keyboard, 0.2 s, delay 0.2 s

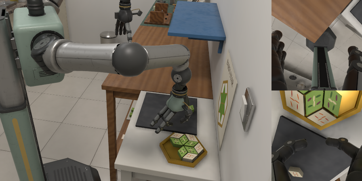R 184 684 862, 2 100 -2, -92 1 -39, 33, tips 0 -26 129, 23 101 130, 0 24 131, -23 102 129. L -48 468 1323, 0 100 0, 37 0 -93, 126, tips 0 76 145, 23 -74 147, 0 -74 147, -23 -74 147. Base. Camera 741, 1 52 86, 100 -2 0

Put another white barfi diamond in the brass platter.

R> d5 f1 w49 q3
